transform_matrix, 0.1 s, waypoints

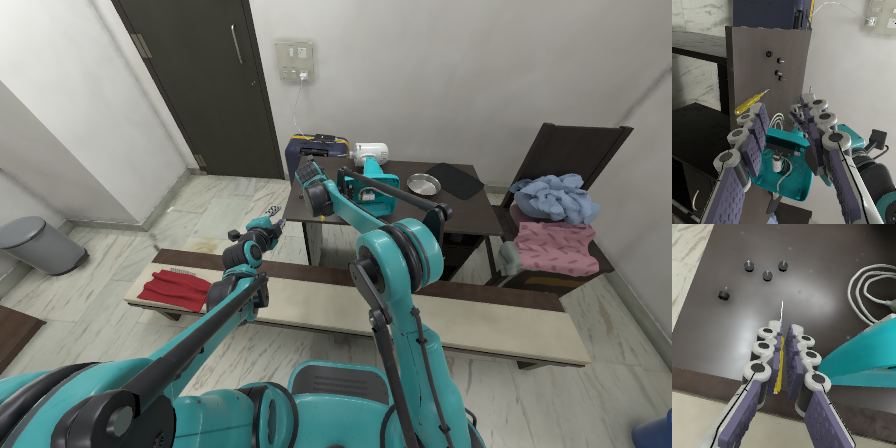R 746 139 135, 64 3 -77, 4 -100 0, 6. L 544 239 194, 89 -1 -45, 43 30 85, 34. Camera 50 9 766, 64 6 -77, 9 -100 0
right matrix: 0.767 0.042 0.640 0.746 0.034 -0.999 0.025 0.139 0.640 0.002 -0.768 0.135; gripper: 0.006
left matrix: -0.127 0.430 0.894 0.544 0.953 0.303 -0.011 0.239 -0.275 0.850 -0.448 0.194; gripper: 0.034

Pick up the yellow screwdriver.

right matrix: 0.731 0.076 0.678 0.778 0.057 -0.997 0.051 0.138 0.679 0.002 -0.734 0.073; gripper: 0.031
left matrix: -0.130 0.429 0.894 0.545 0.950 0.311 -0.011 0.240 -0.282 0.848 -0.448 0.193
